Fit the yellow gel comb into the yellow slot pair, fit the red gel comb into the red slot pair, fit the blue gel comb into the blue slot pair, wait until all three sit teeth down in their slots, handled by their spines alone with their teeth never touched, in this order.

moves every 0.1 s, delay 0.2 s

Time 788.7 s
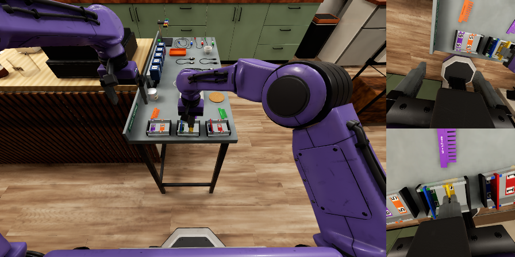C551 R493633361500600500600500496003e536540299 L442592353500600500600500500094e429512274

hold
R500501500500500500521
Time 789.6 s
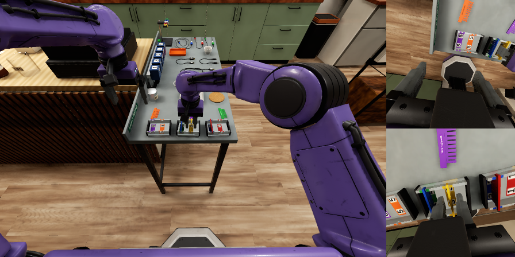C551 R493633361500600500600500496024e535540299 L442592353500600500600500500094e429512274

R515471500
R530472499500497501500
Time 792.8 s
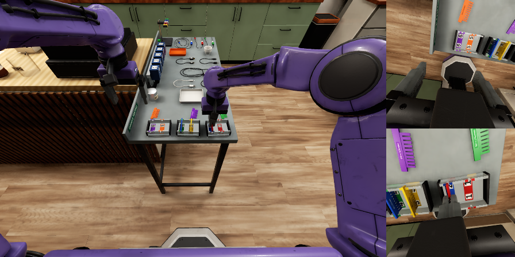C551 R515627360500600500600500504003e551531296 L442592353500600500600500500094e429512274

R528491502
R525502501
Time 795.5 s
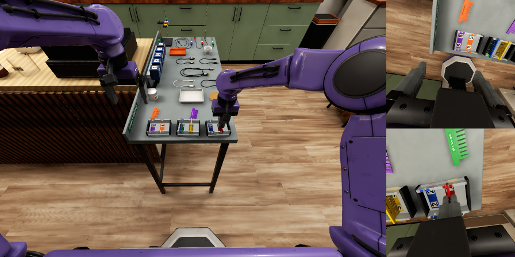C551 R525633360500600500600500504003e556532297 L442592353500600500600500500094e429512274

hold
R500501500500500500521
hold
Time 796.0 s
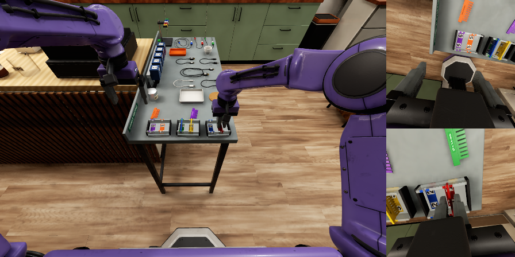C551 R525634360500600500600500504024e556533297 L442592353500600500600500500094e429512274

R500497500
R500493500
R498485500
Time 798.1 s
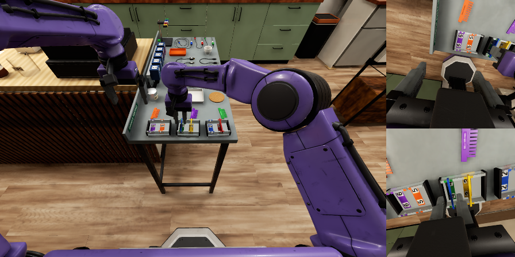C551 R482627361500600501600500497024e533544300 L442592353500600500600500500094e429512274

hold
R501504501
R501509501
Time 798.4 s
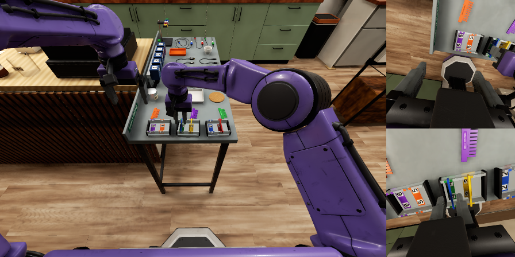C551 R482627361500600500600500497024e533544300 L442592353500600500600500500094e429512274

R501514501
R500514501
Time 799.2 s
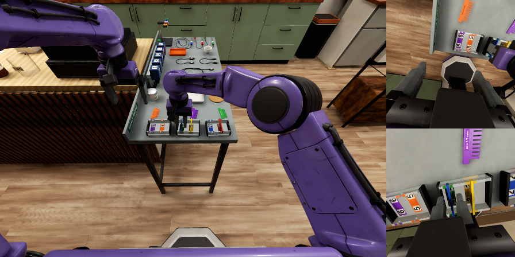C551 R482633361500600500600500497024e532547301 L442592353500600500600500500094e429512274

hold
hold
hold
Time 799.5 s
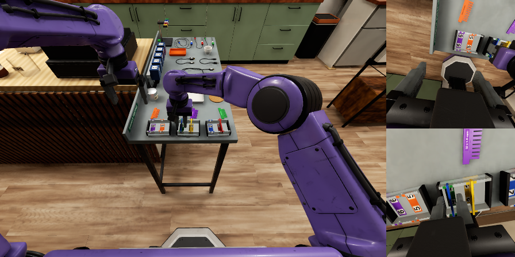C551 R482633361500600500600500497003e532548301 L442592353500600500600500500094e429512274

R500499500
R500495500
R501489500
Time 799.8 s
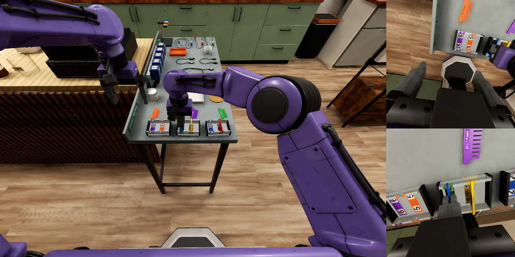C551 R482633361500600499600500497003e532548301 L442592353500600500600500500094e429512274

R502478500
R505470499500499500500
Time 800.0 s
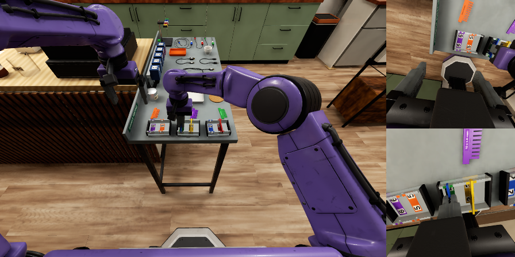C551 R482632361500600499600500497003e532547301 L442592353500600500600500500094e429512273

R519467499500498500500
R536471498500497500500
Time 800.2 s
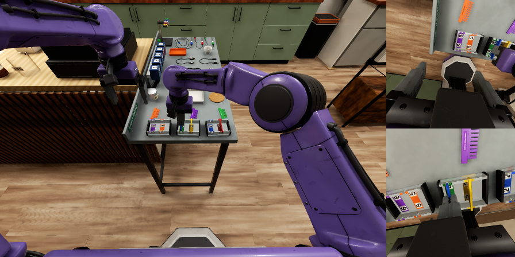C551 R483627361500600500600500497003e533544300 L442592353500600500600500500094e429512274

R552481499e541473494
R558491498499498500500
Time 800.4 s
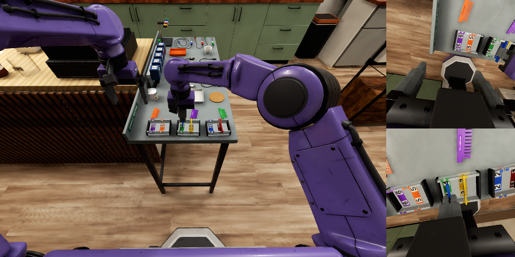C551 R488621361500600500600500499003e538539299 L442592353500600500600500500094e430512274

R556501498499498500500
R549506498499497499500
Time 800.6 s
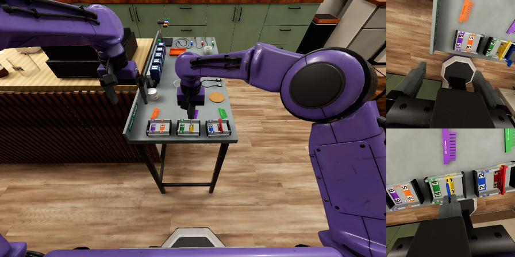C551 R498619361500600500600500500003e546534298 L442592353500600500600500500094e429512274

R537511499500497499500
R527513499
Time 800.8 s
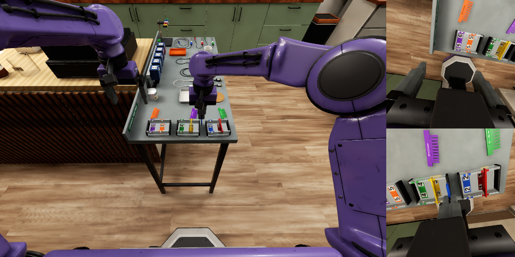C551 R507619360499600500600501502003e552532297 L442591353500600500600500500094e429512274

R516513499500498500500
R508511500
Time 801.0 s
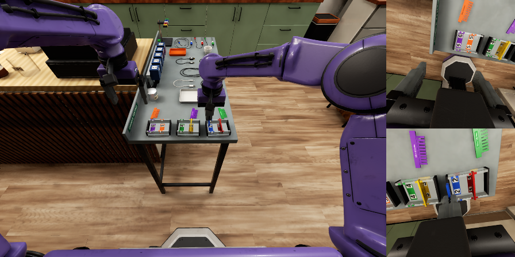C551 R513622360500600500600500503003e555532297 L442592353500600500600500500094e429512274

R503507500
hold
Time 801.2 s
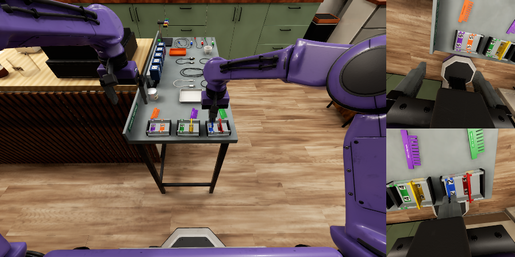C551 R515624360500600500600500504003e556532297 L442592353500600500600500500094e429512274

hold
hold
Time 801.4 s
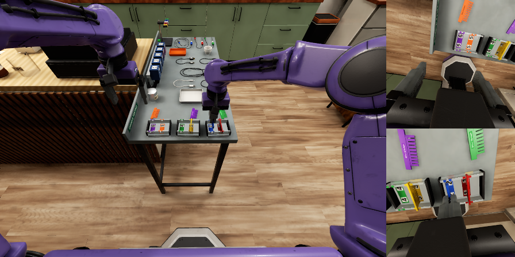C551 R515625360500600500600500504003e556533297 L442592353500600500600500500094e429512273

hold
R499501500
R499504500
R499506500
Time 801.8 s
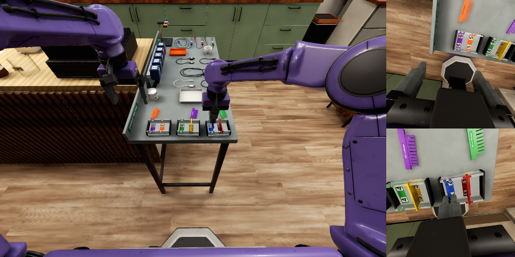C551 R515625360500600500600500504003e556533297 L442592353500600500600500500094e429512274

R500507500
R500506500
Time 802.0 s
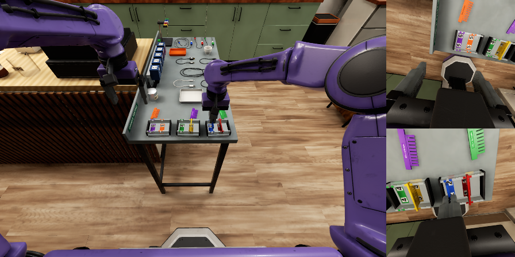C551 R515626360500600500600500504003e556533297 L442592353500600500600500500094e429512274

R500506500
R500506500
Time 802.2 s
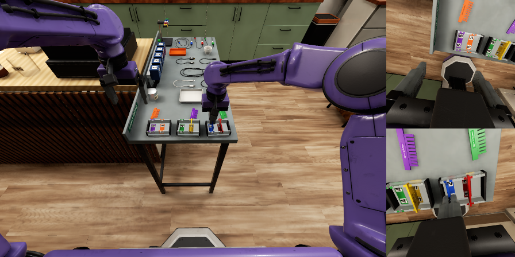C551 R515627360500600500600500504003e556534298 L442592353500600500600500500094e429512274

R500507500
R500507500
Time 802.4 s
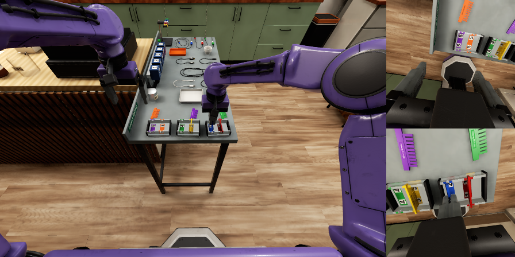C551 R515628360500600500600500504003e556534298 L442592353500600500600500500094e429512274

R500507500
R500506500
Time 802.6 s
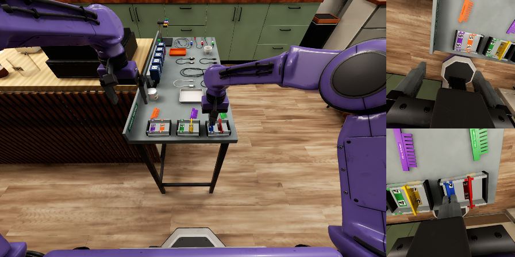C551 R515629360500600500600500504003e556535298 L442592353500600500600500500094e429512274

R500506500
R500506500
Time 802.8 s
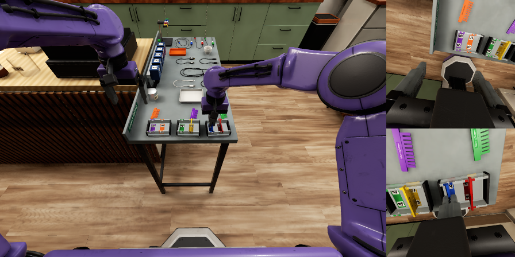C551 R515631360500600499600500505003e555535299 L442592353500600500600500500094e429512274

R500507500
R500506500
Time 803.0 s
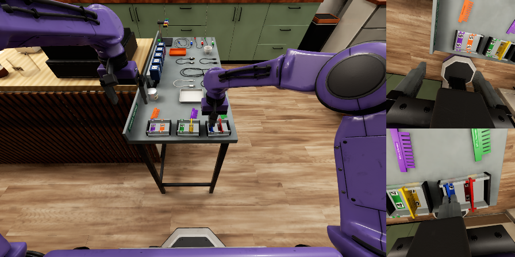C551 R515632360500600500600500504003e555536299 L442592353500600500600500500094e429512274

Re502502502
hold
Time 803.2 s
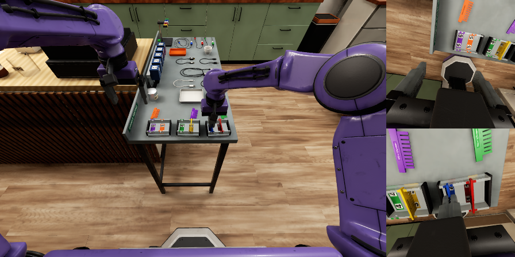C551 R515633360500600500600500504003e555536300 L442592353500600500600500500094e429512274

hold
hold
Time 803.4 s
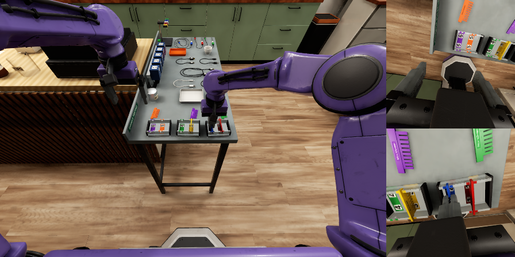C551 R515633360500600500600500504003e555536300 L442592353500600500600500500094e429512274

R500501499500500500521
hold
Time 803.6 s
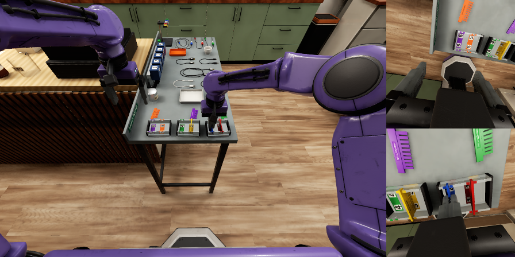C551 R515633360500600500600500504003e556537300 L442592353500600500600500500094e429512274

hold
hold
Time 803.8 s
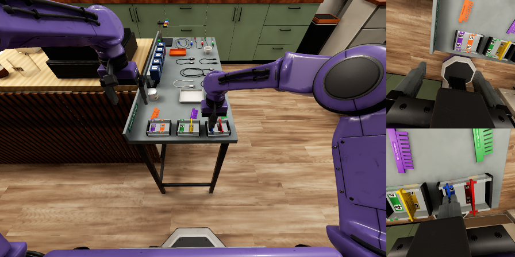C551 R515634360500600500600500504024e556536300 L442592353500600500600500500094e429512274

R500499500
R500495500
R500489500
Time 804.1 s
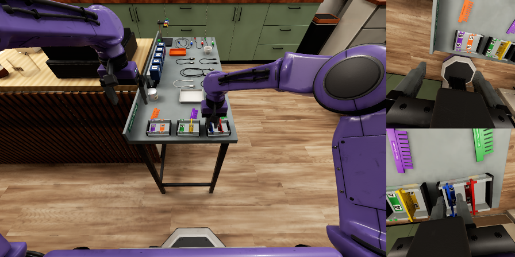C551 R515634360500600500600500504024e556536300 L442592353500600500600500500094e429512274

R500478499
R500468497
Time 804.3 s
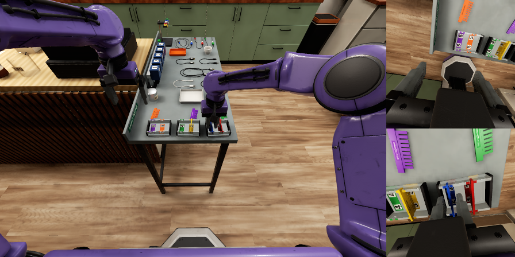C551 R515632360500600500600500504024e556536299 L442592353500600500600500500094e429512274

R500457492
R500451486e509476480
